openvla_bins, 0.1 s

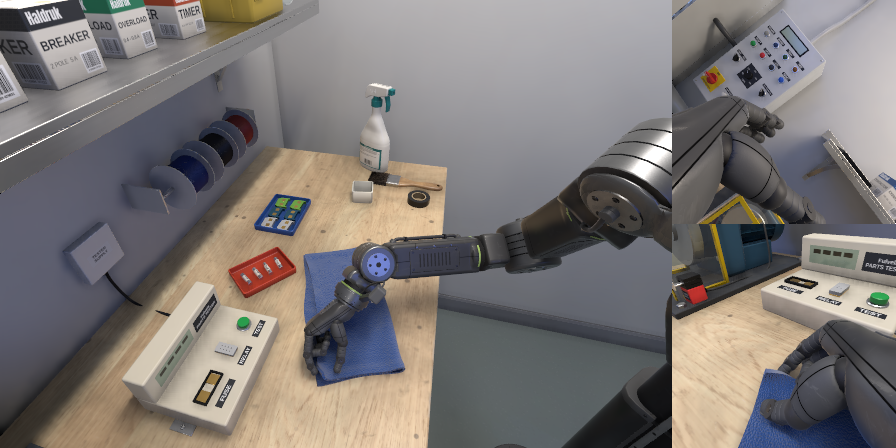R -18 249 613, 6 100 -4, -100 6 -5, 15, tips 12 20 105, 13 59 106, 5 37 61, -8 34 55, -18 33 50. L 60 280 -36, -56 -64 53, 82 -32 47, 81, tips 13 10 103, 18 -89 104, 3 -89 105, -11 -90 102, -24 -88 86. Camera 1501, -2 -77 -63

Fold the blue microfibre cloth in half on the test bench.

128 127 128 128 128 128 48 128 128 128 128 128 128 128 128 128 128 128 128 128 128 128 128 128 128 128 128 128 255 128 128 128 128 128 128 128 128 128 128 128 128 128 128 128
